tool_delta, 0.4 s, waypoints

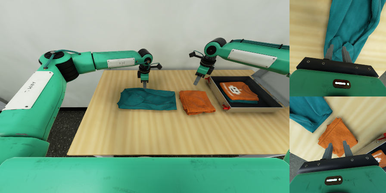R 331 411 467, 0 100 0, 59 0 81, 36. L 0 476 497, 0 100 0, -2 0 -100, 29. Base. Head 0 50. Camera 580, 0 77 64, 100 0 0

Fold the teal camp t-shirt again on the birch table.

R500500500 L495498501500500500500 B500500500
